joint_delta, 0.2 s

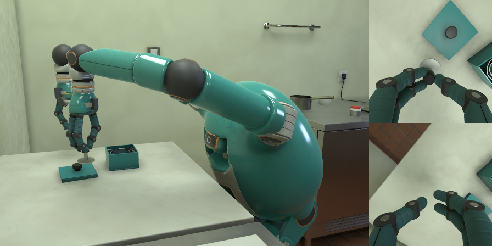R joints 136 57 -92 65 -67 96 84, 614 -194 116, -1 2 -100, -68 73 2, 10, tips 0 -14 145, 12 13 146, -12 13 146. L joints 138 44 -88 67 -68 96 -84, 584 59 114, 2 1 -100, -74 -68 -2, 9, tips 0 14 145, 12 -13 146, -12 -12 146. Torso joints 371. Base. Camera 661 956 375, -37 -90 -22, -93 38 1

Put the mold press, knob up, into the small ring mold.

Rt500500500i500499500m500500500 L514487514574515488593491t500490496i500508496m500507497 B500500500
